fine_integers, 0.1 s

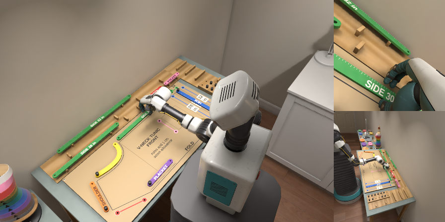R 565 -376 16, 4 0 -100, 99 -16 4, 31, tips 15 23 124, 24 69 125, 6 69 125, -10 41 59, -22 41 52. Base. Camera -65 522 1248, 32 -58 -75, -87 -48 0
56541,-37622,1646,23710,20205,381,3061,1496,2343,12409,2384,6880,12522,579,6929,12525,-979,4114,5856,-2184,4099,5247,0,0,0

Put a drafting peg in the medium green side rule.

56453,-37590,2744,23712,20207,379,3084,1504,2384,12410,2379,6930,12524,576,7007,12524,-984,4057,6371,-2184,3999,5647,-12,-1,-6
